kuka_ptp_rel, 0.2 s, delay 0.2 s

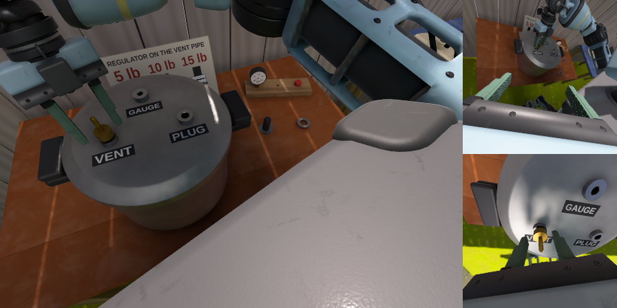R joints 129 7 -91 72 -67 101 -121, 499 -2 261, -27 -2 -96, 13 -99 -2, 48. L joints 116 88 -22 139 -45 78 39, 273 240 477, 44 -62 -65, -59 -75 31, 110. Torso joints 372. Base. Head -36 57. Camera 183 -41 540, 44 -32 -84, -59 -81 0

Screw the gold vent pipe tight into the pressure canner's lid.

R: PTP_REL {A1 0.58, A2 2.35, A3 0.37, A4 5.94, A5 -3.63, A6 -3.66, A7 -9.93}
L: PTP_REL {A1 0.10, A2 -0.09, A3 0.08, A4 -0.11, A5 0.03, A6 0.15, A7 0.05}
